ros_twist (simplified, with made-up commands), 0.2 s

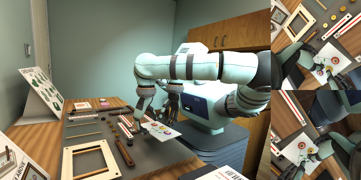R 465 131 925, 62 14 -77, -76 -11 -64, 40, tips 13 14 104, 18 66 106, 3 67 106. L 535 141 925, -64 -4 -77, -76 -10 64, 40, tips 13 -14 104, 18 -66 105, 3 -68 106. Base. Camera 783 514 1131, -43 -88 -19, -90 43 5

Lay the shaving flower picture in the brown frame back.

right_twist: {linear: {x: 0.006, y: -0.076, z: 0.036}, angular: {x: 0.01, y: -0.02, z: 0.57}}
right_gripper: {position: 0.036}
right_thumb: {thumb_x: 0.000, thumb_y: 0.000, thumb_z: 0.000}
right_index: {index_x: 0.000, index_y: -0.005, index_z: -0.005}
right_middle: {middle_x: 0.005, middle_y: -0.009, middle_z: 0.000}
left_twist: {linear: {x: 0.000, y: -0.033, z: 0.036}, angular: {x: 0.03, y: 0.00, z: 0.57}}
left_gripper: {position: 0.037}
left_thumb: {thumb_x: 0.000, thumb_y: 0.000, thumb_z: 0.000}
left_index: {index_x: 0.000, index_y: 0.000, index_z: 0.000}
left_middle: {middle_x: 0.000, middle_y: 0.005, middle_z: -0.001}
cmd_vel: {linear: {x: 0.000, y: 0.000}, angular: {z: 0.00}}
